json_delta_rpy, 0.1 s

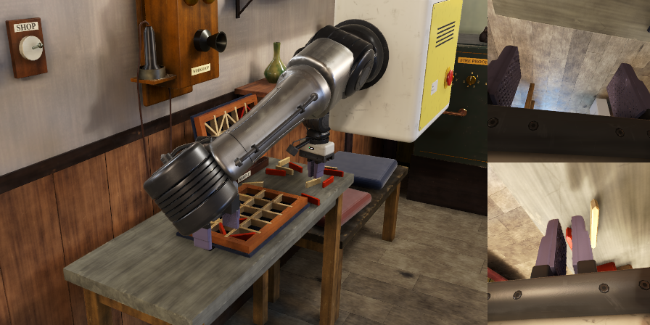R 304 -300 59, 0 1 -100, 98 -20 0, 11. L 260 300 139, 0 -1 -100, 1 -100 1, 94. Camera -315 1119 668, 49 -80 -35, -85 -53 -1

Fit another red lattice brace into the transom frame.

{"right": {"position": {"x": -4.4, "y": -18.6, "z": -1.8}, "rotation": {"roll": -0.2, "pitch": 0.0, "yaw": 2.0}}}
